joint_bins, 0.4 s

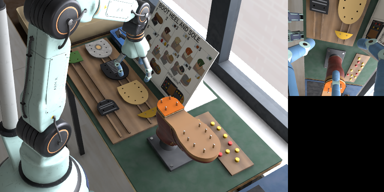R joints -22 1 114 -5 57 42, 353 137 1048, 1 -1 -100, 95 -30 1, 92, tips 0 -54 147, 46 27 147, -47 27 146. Torso joints 249. Base. Camera -129 -738 1947, 35 60 -72, 86 -50 1

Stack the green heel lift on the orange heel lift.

73 156 112 118 122 143 165 128 128 128 128 128 128 128 128 128 128 128 128 128
